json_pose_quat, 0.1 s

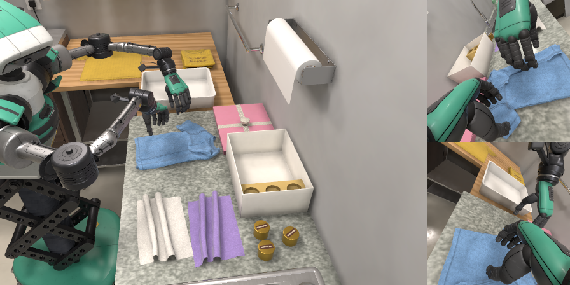R 470 3 113, 0 -2 -100, 32 95 -2, 50, tips 15 14 125, 21 79 126, 4 79 125, -13 79 122, -28 82 109. L 561 129 109, 1 -4 -100, -43 90 -5, 45, tips 15 -17 124, 21 -77 125, 4 -77 125, -12 -78 122, -27 -80 109. Base. Camera 547 -1044 890, 11 76 -64, 99 -14 0
{"right": {"position": [0.470, 0.003, 0.113], "rotation": [0.003, 0.161, 0.987, -0.011], "gripper": 0.050, "thumb": [0.015, 0.014, 0.125], "index": [0.021, 0.079, 0.126], "middle": [0.004, 0.079, 0.125], "ring": [-0.013, 0.079, 0.122], "little": [-0.028, 0.082, 0.109]}, "left": {"position": [0.561, 0.129, 0.109], "rotation": [0.002, -0.219, 0.975, -0.023], "gripper": 0.045, "thumb": [0.015, -0.017, 0.124], "index": [0.021, -0.077, 0.125], "middle": [0.004, -0.077, 0.125], "ring": [-0.012, -0.078, 0.122], "little": [-0.027, -0.080, 0.109]}, "base": [0.000, 0.000, 0.000]}

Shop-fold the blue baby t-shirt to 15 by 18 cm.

{"right": {"position": [0.443, 0.023, 0.100], "rotation": [-0.001, 0.088, 0.996, -0.024], "little": [-0.028, 0.081, 0.109]}, "left": {"position": [0.581, 0.135, 0.096], "rotation": [0.001, -0.202, 0.979, -0.023]}}
